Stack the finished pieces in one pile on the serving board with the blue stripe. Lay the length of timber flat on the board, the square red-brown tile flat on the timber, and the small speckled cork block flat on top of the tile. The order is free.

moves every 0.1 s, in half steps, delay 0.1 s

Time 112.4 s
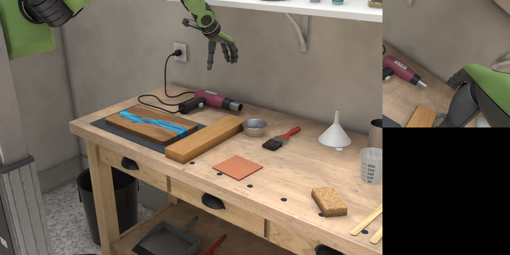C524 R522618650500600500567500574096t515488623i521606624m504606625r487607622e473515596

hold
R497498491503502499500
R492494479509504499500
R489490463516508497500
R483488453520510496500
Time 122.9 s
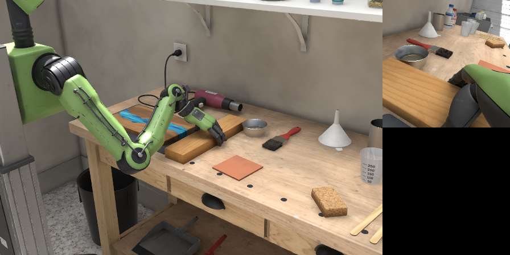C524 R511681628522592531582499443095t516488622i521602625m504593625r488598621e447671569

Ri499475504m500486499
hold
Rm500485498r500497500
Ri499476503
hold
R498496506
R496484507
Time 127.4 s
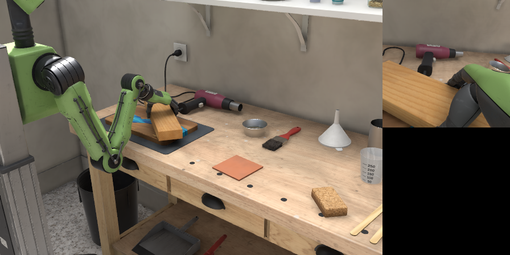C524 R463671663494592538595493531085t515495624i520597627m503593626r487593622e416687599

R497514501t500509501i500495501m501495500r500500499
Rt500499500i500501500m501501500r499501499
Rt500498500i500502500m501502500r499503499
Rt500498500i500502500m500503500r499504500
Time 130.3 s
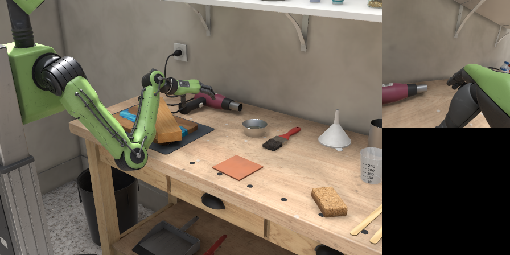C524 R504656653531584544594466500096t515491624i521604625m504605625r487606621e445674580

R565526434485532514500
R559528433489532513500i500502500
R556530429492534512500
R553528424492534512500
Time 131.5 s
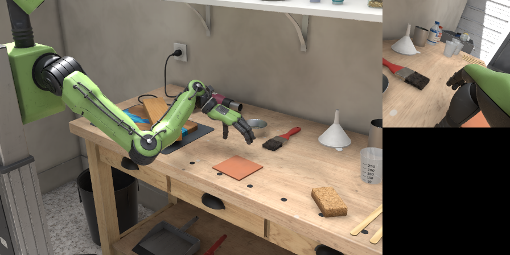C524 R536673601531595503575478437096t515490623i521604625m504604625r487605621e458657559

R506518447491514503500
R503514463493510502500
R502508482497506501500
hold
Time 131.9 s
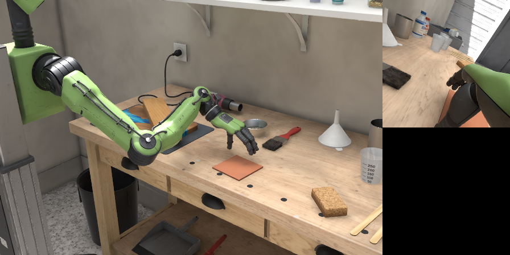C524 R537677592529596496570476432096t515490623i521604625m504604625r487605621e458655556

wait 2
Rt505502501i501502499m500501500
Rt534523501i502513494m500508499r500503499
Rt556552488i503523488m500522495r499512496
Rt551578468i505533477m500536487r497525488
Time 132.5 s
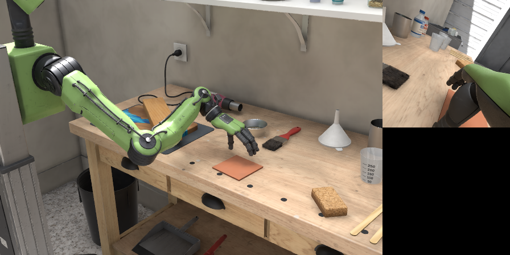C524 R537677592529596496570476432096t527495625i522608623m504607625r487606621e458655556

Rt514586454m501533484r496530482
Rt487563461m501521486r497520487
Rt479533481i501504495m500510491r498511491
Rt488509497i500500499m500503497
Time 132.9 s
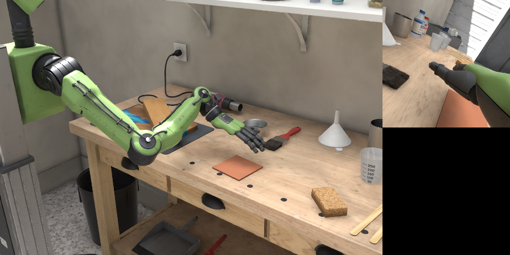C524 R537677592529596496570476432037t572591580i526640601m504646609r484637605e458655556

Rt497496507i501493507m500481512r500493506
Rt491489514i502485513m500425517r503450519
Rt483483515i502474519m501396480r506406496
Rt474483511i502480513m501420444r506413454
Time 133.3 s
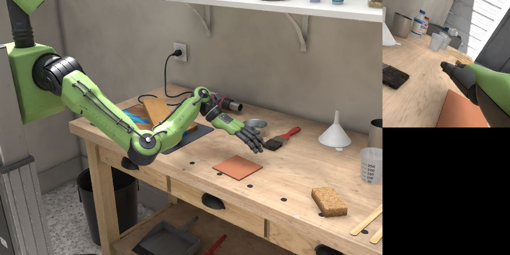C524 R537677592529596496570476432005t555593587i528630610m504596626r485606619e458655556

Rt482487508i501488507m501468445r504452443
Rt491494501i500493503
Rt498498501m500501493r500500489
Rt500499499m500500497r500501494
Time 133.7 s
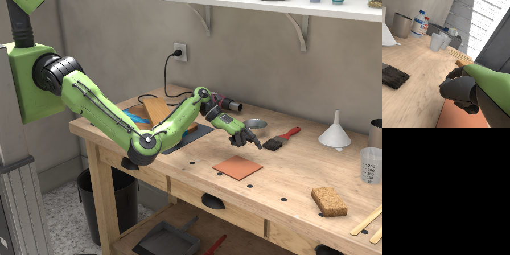C524 R537677592529596496570476432000t533579596i529613620m505540566r490536565e458655556

R498510499500498500500t500499499
R495528496500496500500
R494544494500494500500
R493550496500492500500
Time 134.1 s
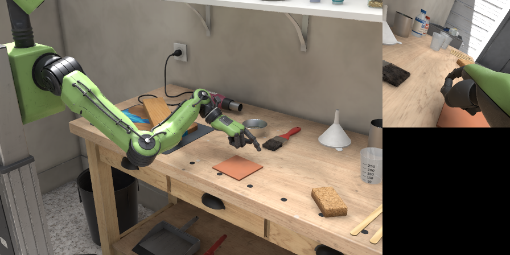C524 R536681592529596496571476434000t533578594i529610621m505540564r490537559e456656554

R495546496500490500500
R496536499500492500500
R494522498
R487510494500502500500
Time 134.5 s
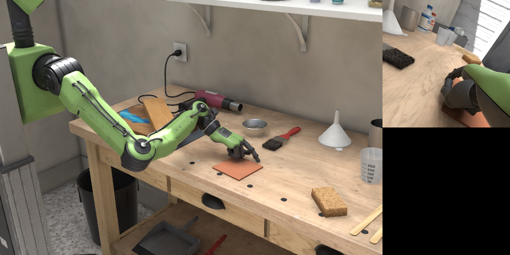C524 R535689591529596498575476438000t533578594i529612621m505540564r490537559e453658551

R478508489498504499500
R469506486499504497500i498496502
R459506485499504497500i497495502
R451506482497504497500i497494502
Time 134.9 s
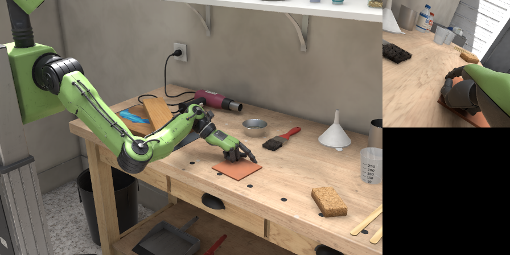C524 R530690588532595497573473437000t533578594i531613620m505540564r490537559e450656545

R448508479497502497500
R446508479494500498500i497494502
R446508477494500498500
R448510477497500497500t499499502i497494502
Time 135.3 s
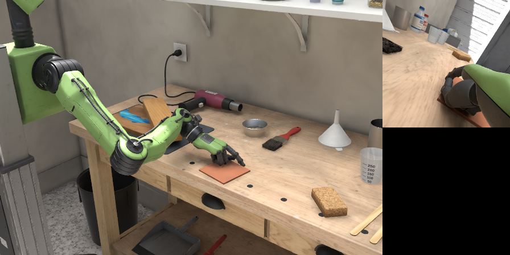C524 R519690584535594494572469438000t533579593i530611620m505540564r490537559e448650536

R452510481497500497500i497494502
R457510482496498499500i497494503
R467510485t499497504
R474508488t499496505
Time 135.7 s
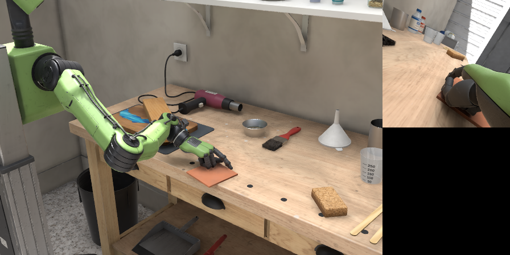C524 R511691580537592493572466440000t533580592i529610621m505540564r490537559e447645530

R483508493499500502500
Rt499495506i498495502
R497508497t499494506
Rt499494507
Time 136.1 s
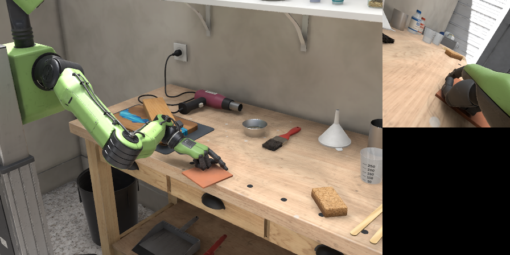C524 R507691579538592492572465440000t533581592i529611621m505540564r490537559e447642528

Rt499493507
R497506495t499492508
R497496495e496492499
R499482496t499491509e496478499
R499466497t499493507i498495501e498464499
R498452499t499500500e502456501
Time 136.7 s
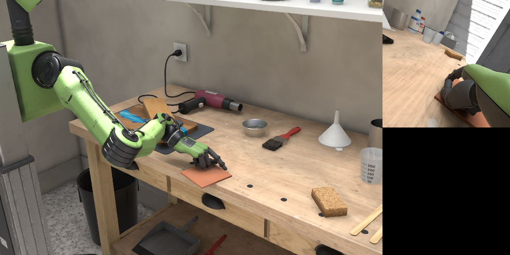C524 R507689578537593492573466440000t532575598i527607623m505540564r490537559e446640528

R500440500t501505496i501503499e504450501
R501444498t501505495i502505498e504450501
R501450498e502452501
R501450498t500502498e502454501
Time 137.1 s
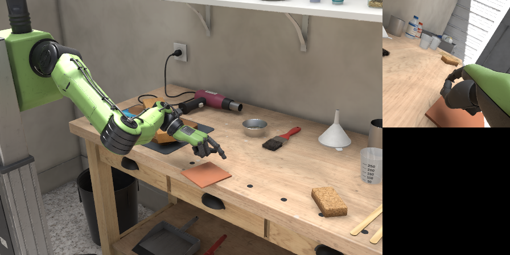C524 R507677578538592491572465440000t533577596i528609622m505540564r490537559e447627528

R500452500t500501499e502456501
R500454500e500456500
R501454498e500454500
R501454498e500454500
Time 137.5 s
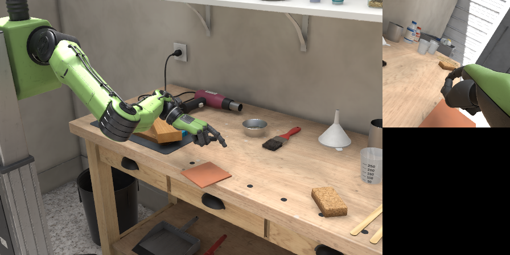C524 R507666579538592491572465440000t533578595i528610621m505540564r490537559e447617529

R501452498e500454500
R499454497e500456500
R499462497e498458499
R500476500e496468499
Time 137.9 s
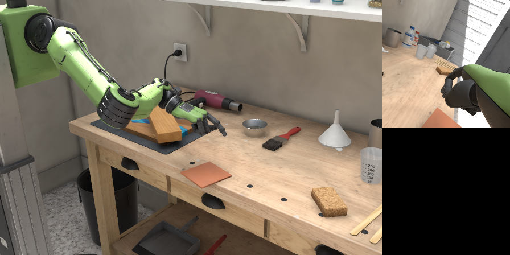C524 R507658578538592491572465440000t533578595i528610621m505540564r490537559e447609529

R500488500
R500498500
hold
hold
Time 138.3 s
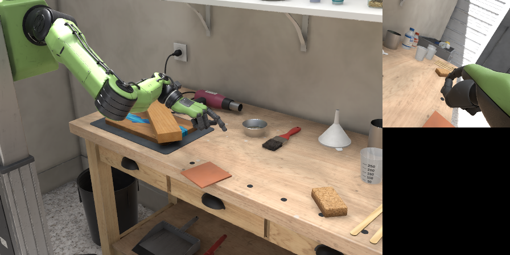C524 R507655578537593492573466440000t533578595i528610621m505540564r490537559e446605528

hold
hold
Rt500495507i499500501m500499504
Rt497473524i497499502m500498520r500497511
Rt491444531i494497503m499523551r499507542
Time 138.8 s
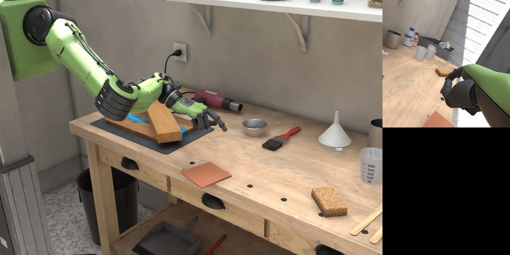C524 R507655578537593492572466440000t533575599i528610622m505539566r490537560e446605528

Rt488429522i494496502m499554555r498542560
Rt486438505m499564536r498568547
Rt490461496m499544510r498560519
Rm500520500
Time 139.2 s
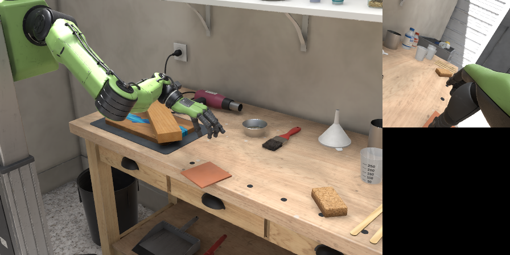C524 R507655578537593492572466440093t517495625i521605624m504599626r488596624e446605528

Rr500511498
hold
Rt500507501i500496501m500497500r500499499
R504504501500494500500t500516501i500488501m500488500r500489500
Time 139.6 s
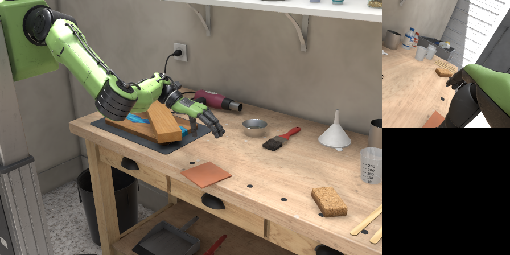C524 R507655578537593492572466440096t515490624i521603625m504605625r488605622e446605528

R511510504497488501500t500515501i500489500r500489500
R518514508495480503500t500512500i500492499m500488500r500489500
R522518511494474505500t500505500i500491499m500488500r500489500
R526522512494468505500t500507500i500490500m500489500r500489500
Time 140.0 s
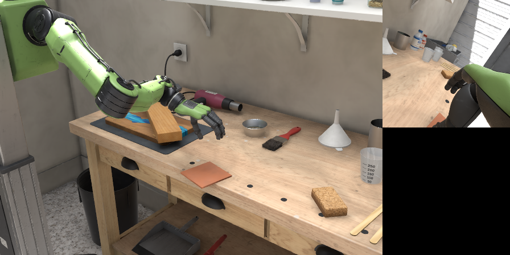C524 R511657580536593495581466452068t515507624i521589625m504589626r488590622e447602527

R530524512494464505500i500495500m500495500r500496500
R530524512494462505500t500503500i500499500r500496500
R528522511494462505500t500515498i500492499m500496499
R526520510494464506500t500502500i500498500m500499500
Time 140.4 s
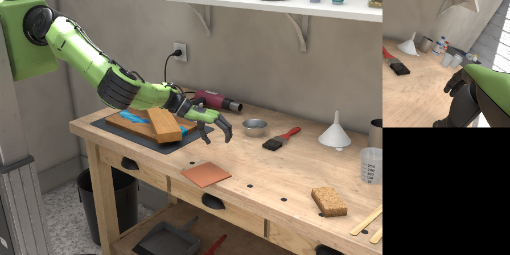C524 R517663582533594500592468478053t515514624i521582625m504583625r488583622e450594526

R524520510494464506500t500498500m500499500
R522518509496464507500
R520516509496462507500
R519514506496462507500
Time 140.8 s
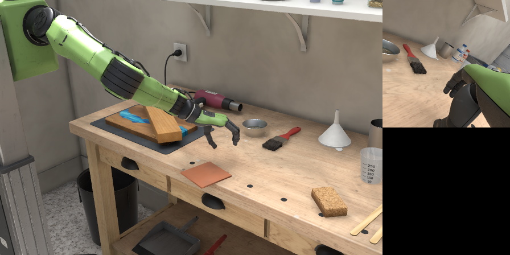C524 R522667584528596504596472505054t515513624i521581625m504582625r488583622e453588526

R519514506496464507500
R516512503496464505500
R512510502496464505500
R511508499498464506500
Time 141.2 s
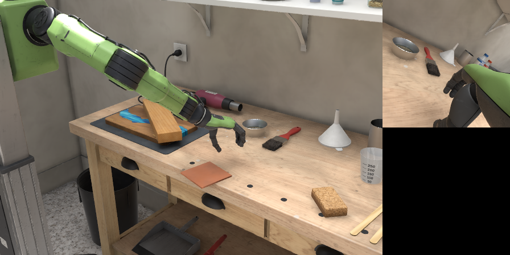C524 R525670585522597507593476529054t515512624i521582625m504582625r488582622e455584527

R508506496500466508500
R504504493500466506500
R501504490502466507500
R496502486504468508500
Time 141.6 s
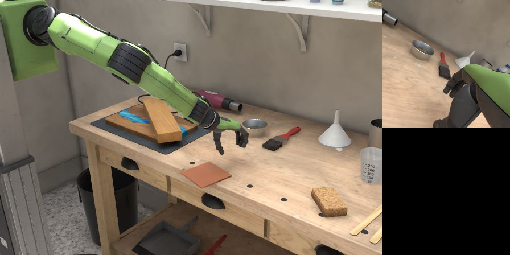C524 R526671584515598512583481553054t515512624i521582625m504582625r488582622e457581528

R494500486505470506500
R491500482505470504500
R486498479507470504500
R483498474509472505500
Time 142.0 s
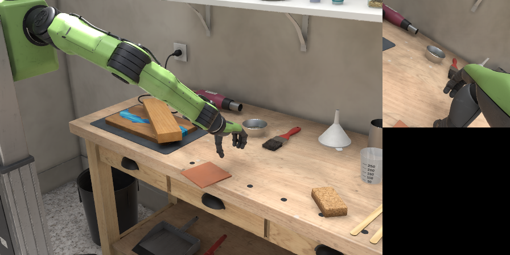C524 R524671580507598519567481572054t515512624i521582625m504582625r488582622e457581528

R480496471511474506500
R477494468511474504500
R473494464512474502500
R470494463515476500500
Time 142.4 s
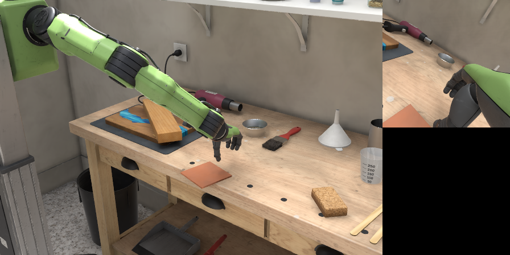C524 R520670574501596527555477581054t515512624i521582625m504582625r488582622e456582527

R466492460517476499500
R463492457520478498500
R460492454520480496500
R457494451521482494500
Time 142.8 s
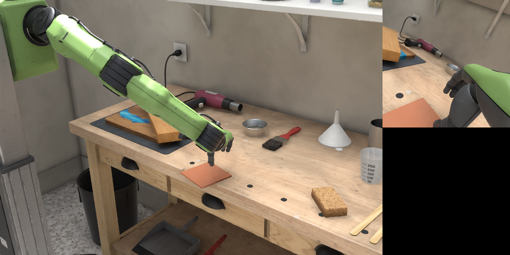C524 R511668564497591541538464585054t515512624i521582625m504582625r488582622e451589525

R455496450522484490500
R452500447525488487500
R450506446526494483500
R452518453526500479500
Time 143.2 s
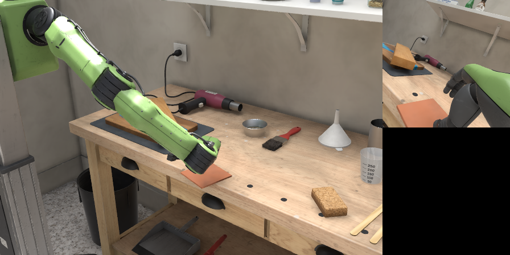C524 R501668553502583556526445579054t515512624i521582625m504582625r488582622e444599523

R458528462524508476500
R469532473519512479500
R480532485514514481500
R492528498510514488500
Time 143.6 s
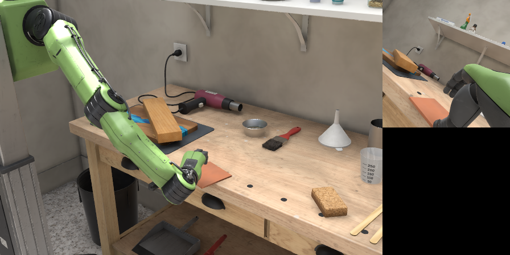C524 R495674547520572567522430568054t515512624i521582625m504582625r488582622e438613527

R500522508506510495500
R504512508503506499500
R501506503
hold
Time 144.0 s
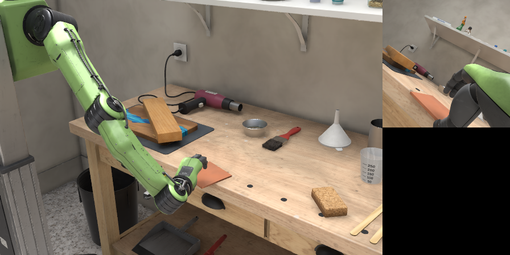C524 R495677548525569568524428565054t515512624i521582625m504582625r488582622e437617530

hold
R504504508t500502500i500498500m500498500r500497500
R508510515500504500500t500507500i500496500
R510518520500506500500t500502500i500498500
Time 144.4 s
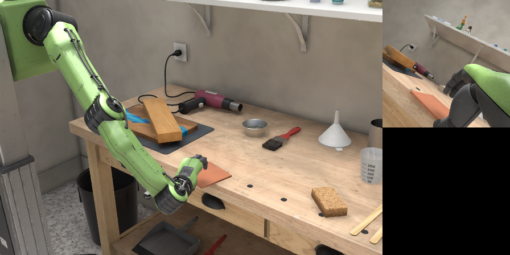C524 R496678549526569567525428565051t515515624i521580625m504580625r488580622e437617530

R511522524500506500500t500509499i500495499m500497499
R511522526500508500500t500498500i500501500m500499500
R509522524500508500500t500501500i500497500m500496500r500496500
R509518519500506500500t500502500m500499500
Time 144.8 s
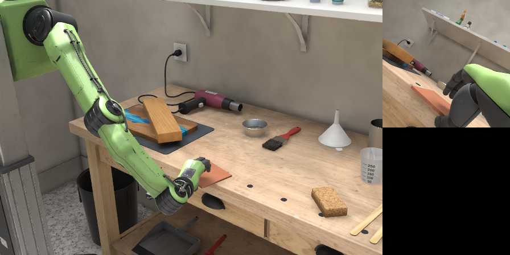C524 R498683554529569566528428563045t515518624i521578625m504579625r488580622e436619531

R507512513498504499500t501514498i500492499m500497499
R503506505t499500500i500499500m500499500
Rt499496501
hold
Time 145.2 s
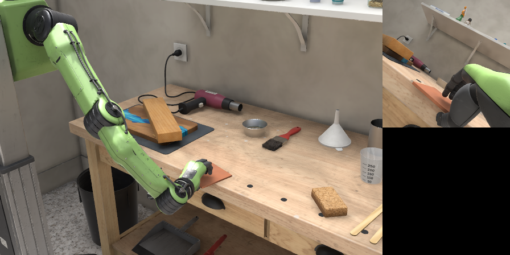C524 R500685556531570565529428563039t515521624i521574625m504576625r488576622e436621532

Rt500503500i500496500m500496500r500495500
hold
Rt500505500i500496500m500496500r500494500
Rt500504500i500496500m500496500r500494500
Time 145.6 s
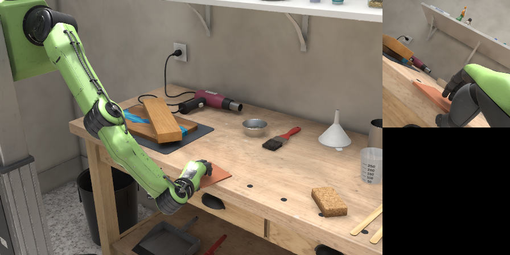C524 R499685556531570565529428563033t515524624i521570625m504572625r488571622e436621532

Rt500504500i500496500m500496500r500494500
Rt500504500i500496500m500496500r500494500
Rt500504500i500496500m500496500r500494500
Rt500499500i500496500m500496500r500494500
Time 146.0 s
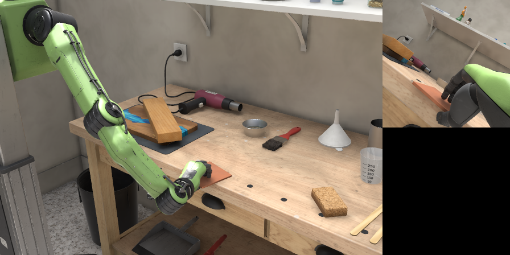C524 R499685556531570565529428563025t515527624i521566625m504568625r488564622e436621532

R499500502i500496500m500496500r500494500
Ri500496500m500496500r500494500
Ri500496500m499496500r500499500
Ri500495500m499496500
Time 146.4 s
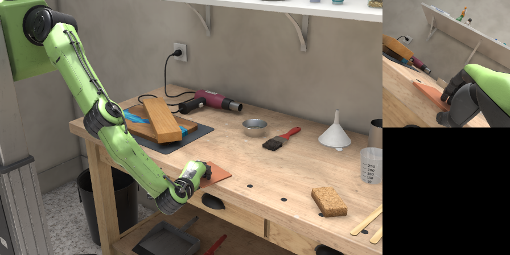C524 R499685556531569565529428563021t515526624i521561625m504562625r488558623e436621532

Ri500501500m500498500r500500499
Rt501509498i500496498r500498499
hold
Rr500499500
Rt500507499m500498499
Rt500508498m500497498r500498499
R502496501499498502500t500510498i499495499m500496498
R504484501499494502500t501511498
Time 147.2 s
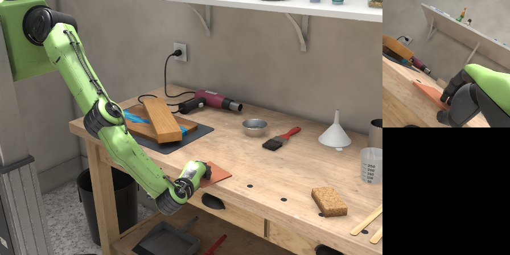C524 R499685556531569565529428563017t515528624i521559625m504562625r488558622e436621533

R506470502499488502500t501511497i500494498
R507458504500484500500t500511497i500491497m500496499
R508452509500482500500i500490497
R510446514500480500500t500509498m500498500
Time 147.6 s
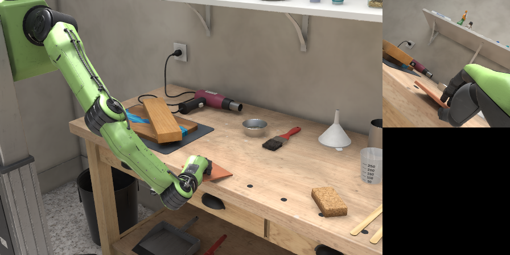C524 R500679557526569568525428565009t516535623i521558624m504558624r488556621e437617530

R513448519498480499500t500510497i499492497m500498500
R513456519500484500500t501512496i499492497m500498499
R512466516500488500500t501512496i499490497m500497499r500499500
R508474513500492500500t501513496i500489496m500497499
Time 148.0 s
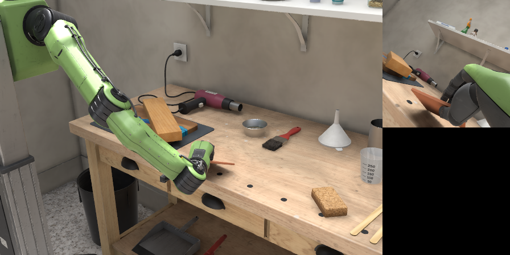C524 R502669560516569570516428568003t515537622i520555624m504556623r488556621e442609528

R506484508t501514495i500488495m500496499
R501492504500498500500t502515495i499487495m500495499r500499500
R499496502t502517494i499486494
Rt502518493i499485494m501495498r500498499
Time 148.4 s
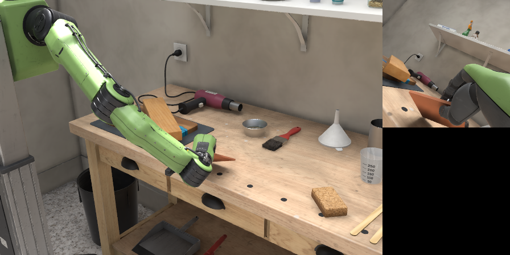C524 R504665562513570571513428568001t515538623i521554625m504554624r488555621e443607527

R500500500t502520492i499484493m501494497
R500496500t502521491i497484493m501493497
R500486500t502523491i496484493e500488500
R500470500t502524490m500493497e500472500
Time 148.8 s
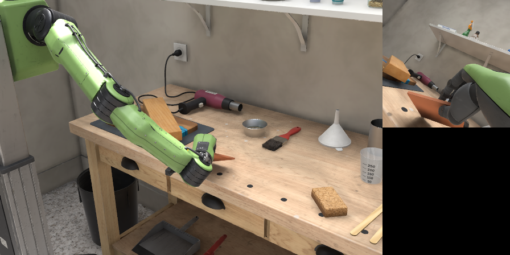C524 R504665562513569571513428568001t516537623i524553625m504554624r488554621e444607527

R497456501t503526489i497482491m500492496e500460500
R496446501e502454501
R497444501t503527487i495481490m501491495r501497499e502452501
R497448501e502454501
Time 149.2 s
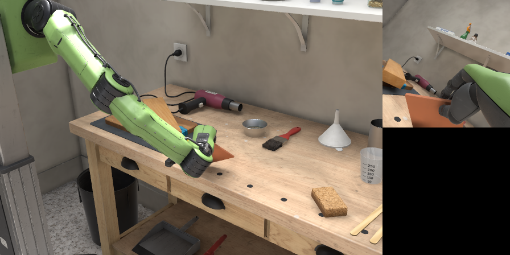C524 R504656562513569571513428568000t516538623i524553625m504554625r487555621e444599527

R497452501t503528486i497479489m501490494r501496499e500456500
R497452501i499477488e500456500
R497450501t504529486i499476488m500489495e500456500
R496452501e500458500
